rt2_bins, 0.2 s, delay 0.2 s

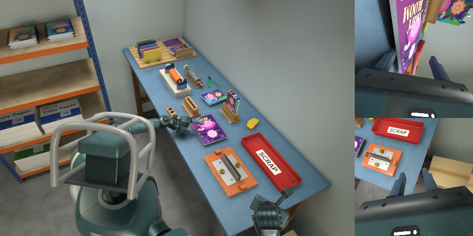R 460 -277 1058, 63 18 -76, 26 -97 -1, 40. L 639 280 872, 77 -55 -31, 25 -18 95, 80. Base. Camera -51 -375 1898, 45 55 -71, 78 -63 0

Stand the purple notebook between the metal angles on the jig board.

0 128 128 128 128 128 128 161 128 128 128 128 128 128 70 128 128 128
